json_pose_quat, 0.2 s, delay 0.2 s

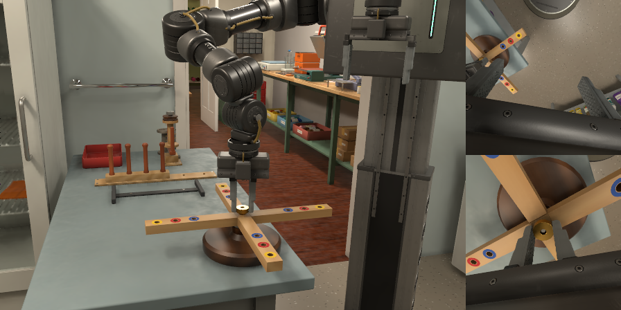R 470 -228 926, 0 0 -100, -46 89 0, 27. L 318 0 1215, 0 0 -100, 0 100 0, 110. Base. Camera 1265 197 1300, -84 -48 -27, -50 87 1
{"right": {"position": [0.470, -0.228, 0.926], "rotation": [0.000, -0.239, 0.971, 0.001], "gripper": 0.027}, "left": {"position": [0.318, 0.000, 1.215], "rotation": [0.000, -0.001, 1.000, 0.000], "gripper": 0.110}, "base": [0.000, 0.000, 0.000]}

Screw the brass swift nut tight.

{"right": {"position": [0.469, -0.228, 0.925], "rotation": [0.000, 0.043, 0.999, 0.001], "gripper": 0.000}, "left": {"position": [0.317, 0.000, 1.215]}}
